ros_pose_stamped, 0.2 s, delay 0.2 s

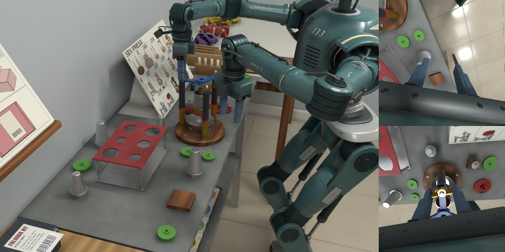R 541 -41 232, 0 0 -100, -19 -98 0, 39. L 410 234 222, 0 0 -100, -57 82 0, 50. Base. Camera 598 1271 828, -5 -85 -53, -100 6 1
right_pose: {position: {x: 0.5408, y: -0.0408, z: 0.2325}, orientation: {x: 0.995, y: -0.096, z: -0.002, w: 0.001}}
right_gripper: {position: 0.0388}
left_pose: {position: {x: 0.4104, y: 0.2341, z: 0.2219}, orientation: {x: 0.298, y: -0.954, z: 0.001, w: 0.000}}
left_gripper: {position: 0.0497}
base: {forward: 0.0000, left: 0.0000, turn_left: 0.000}

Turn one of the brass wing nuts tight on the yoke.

right_pose: {position: {x: 0.5408, y: -0.0408, z: 0.2305}, orientation: {x: 0.995, y: -0.096, z: -0.003, w: 0.002}}
right_gripper: {position: 0.0518}
left_pose: {position: {x: 0.4103, y: 0.2341, z: 0.2220}, orientation: {x: 0.298, y: -0.954, z: 0.001, w: 0.000}}
